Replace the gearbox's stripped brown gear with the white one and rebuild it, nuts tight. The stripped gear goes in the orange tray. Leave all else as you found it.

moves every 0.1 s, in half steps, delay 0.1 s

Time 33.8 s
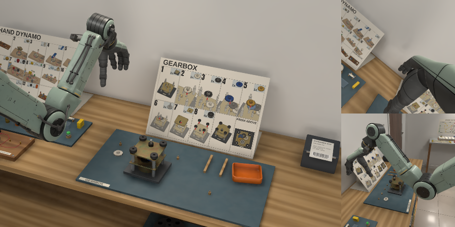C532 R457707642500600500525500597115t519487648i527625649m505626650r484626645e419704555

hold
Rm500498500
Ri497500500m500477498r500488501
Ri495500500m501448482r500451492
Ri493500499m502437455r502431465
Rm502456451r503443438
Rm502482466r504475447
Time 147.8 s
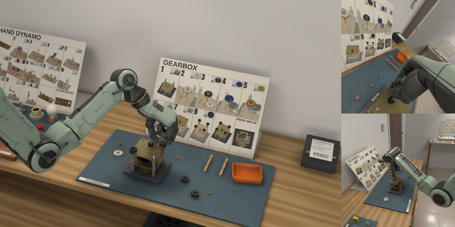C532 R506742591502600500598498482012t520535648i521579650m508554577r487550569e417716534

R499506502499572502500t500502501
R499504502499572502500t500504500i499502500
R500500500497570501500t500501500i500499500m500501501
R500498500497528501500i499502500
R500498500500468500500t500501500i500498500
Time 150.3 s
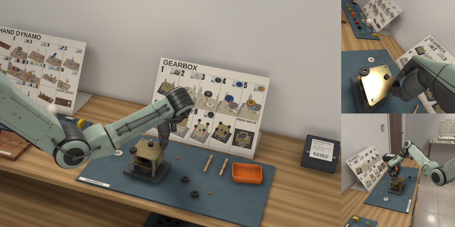C532 R507743591500600501476499597009t521537649i521578650m508553577r487550569e441705527

Rt499500500i500501500
R500498500t499500500i500501500
Ri500501500
R500500500499514502500t500500499
R500500500499544502500i500499500
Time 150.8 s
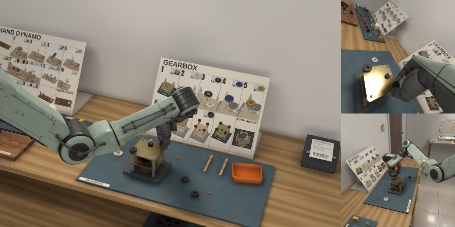C532 R507743591500600502470498595012t521535649i521580649m508552578r487550569e445702528

R499500502500564500500t500500499i500498500
R496500500500572500500
R496500500498572499500
R497500501498572499500
R500500500501572498500
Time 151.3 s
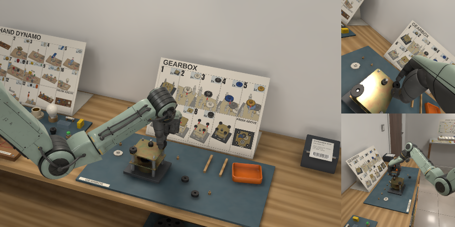C532 R507743591500600501531499595011t521535648i521579650m508552578r487550569e431712524

R500500500501570498500
R497496501498568499500
R497494501498568499500
R499494502498568499500
R499496502498570499500
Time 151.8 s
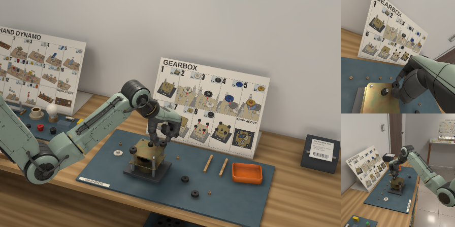C532 R506742591501600501584499555011t521535648i521579650m508552578r487550569e419718524

R499498502498570499500i500498499
R499500502498570499500i500499500
R499502502498570499500
R499504502497572501500
R499506502497572501500t499499501i500503501m499500512r500499510
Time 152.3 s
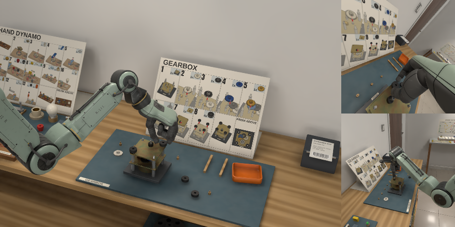C532 R506741592502600500599498490011t521535648i521578650m508552578r487550569e417716532

R499506502497572501500t499502501
R499506502497572501500
R499502502499572502500t500503499i500494499m500501502
R499500502499558502500t500508498i501488497m500500497r500500498
R500500500499504502500t501513496i502483495m500500496r500500496
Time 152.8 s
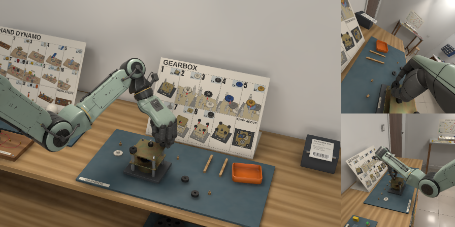C532 R506743592501600499571498429010t520537648i521579650m508552589r487549579e424706547

R500500500499452502500m500500496
R498498499500430500500t502513496m500500496r500500497
R498498499500426500500i502486496m500500496r500500497
R498500499500426500500m500500496r500500497
R500500500503426499500m500500496r500501497
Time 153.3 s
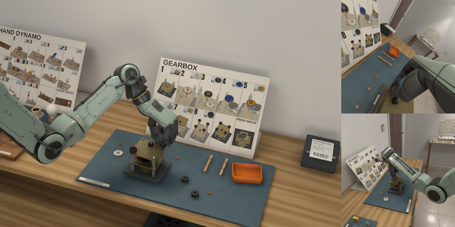C532 R506743592501600498595499470008t520538648i521577650m508553582r487549573e420712540

R498498499503428499500m500500496r500501497
R498498499502428501500
R500500500502430501500t501512497m500501497r500501497
R500500500502430501500
R500498500502430501500
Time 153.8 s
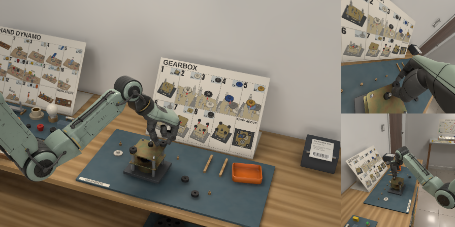C532 R507743591501600500593499538008t520538648i521577650m508553577r487550569e417718527

R500500500502432501500r500501499
R500500500502432501500
R500500500502432501500
R500500500500430500500
R500500500500428500500
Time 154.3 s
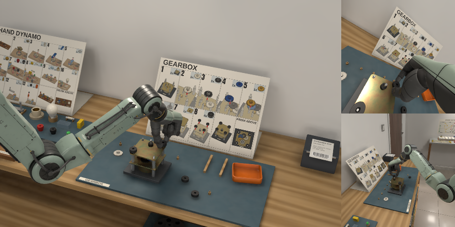C532 R507743591501600501550499587008t520538648i521577650m508554576r486551568e424716523

R500500500502428501500
R500500500501428503500t501511497i502488497
R500500500501428503500t501505499i501495499
R499500502500432500500t500499500i500501500
R499500502500478500500
